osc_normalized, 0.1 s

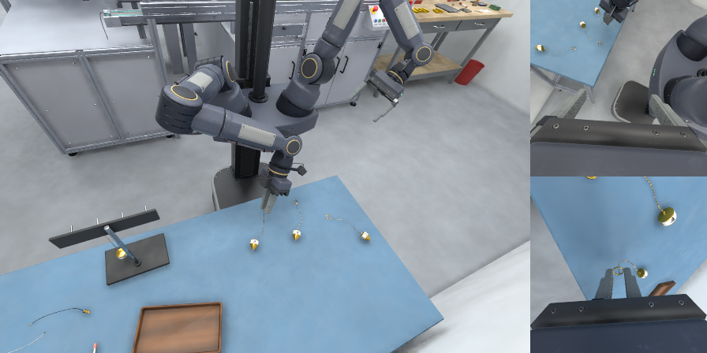R 494 -123 48, 41 -34 -84, 91 18 37, 19. L 289 292 243, 13 -67 -73, -93 -34 14, 110. Camera 869 -320 724, -57 27 -77, 30 95 10

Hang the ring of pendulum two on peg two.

[0.046, -0.039, 0.039, 0.141, -0.053, -0.120, 0.81, 0.000, 0.000, 0.000, 0.000, 0.000, 0.000, -1.00]
